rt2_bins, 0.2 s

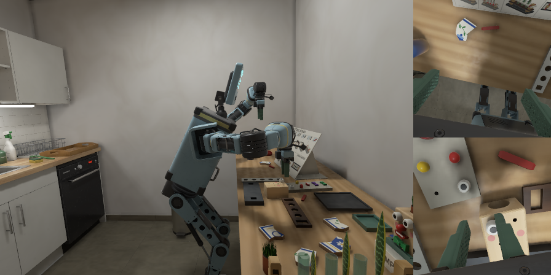R 434 -268 103, 0 -1 -100, 9 -100 1, 34. L 377 209 355, 0 0 -100, 0 -100 0, 110. Base. Camera 187 -1363 451, -12 98 -14, 99 11 -5

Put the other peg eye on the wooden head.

0 149 141 113 128 128 132 177 128 128 128 128 128 128 0 128 128 128
